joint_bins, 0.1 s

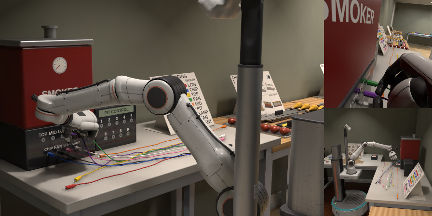R joints -20 34 72 -91 93 108, 802 26 93, 51 -26 -82, -4 -96 28, 0, tips 24 55 154, 27 77 156, 9 61 94, -14 58 84, -30 57 76. Torso joints 350. Base. Camera -614 939 522, 71 -68 -18, -69 -72 0

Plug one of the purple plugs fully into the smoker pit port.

128 128 128 128 128 128 0 128 130 127 128 126 127 128 129 126 127 128 127 128 129 127 128 128 128 128
